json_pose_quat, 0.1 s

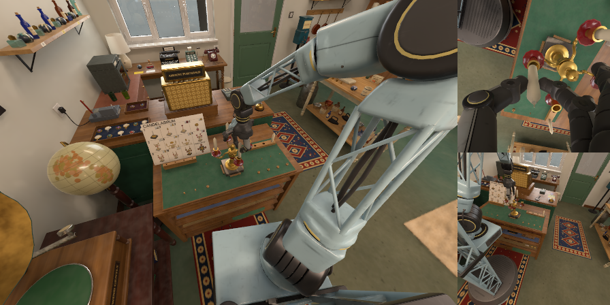R 545 60 331, 1 1 -100, 90 43 1, 13, tips 0 -20 175, 30 95 176, 0 16 178, -30 95 176. Base. Head -8 49. Camera 17 192 909, 65 -9 -75, -14 -99 0
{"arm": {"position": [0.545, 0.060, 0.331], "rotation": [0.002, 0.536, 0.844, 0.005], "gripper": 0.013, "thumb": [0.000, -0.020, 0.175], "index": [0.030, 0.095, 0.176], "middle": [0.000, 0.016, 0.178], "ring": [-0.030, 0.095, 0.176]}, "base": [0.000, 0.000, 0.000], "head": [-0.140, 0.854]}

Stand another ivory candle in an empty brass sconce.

{"arm": {"position": [0.545, 0.061, 0.328], "rotation": [0.002, 0.536, 0.844, 0.006], "gripper": 0.000, "thumb": [0.000, -0.010, 0.172], "index": [0.030, 0.096, 0.176], "middle": [0.000, 0.000, 0.171]}, "head": [-0.142, 0.854]}
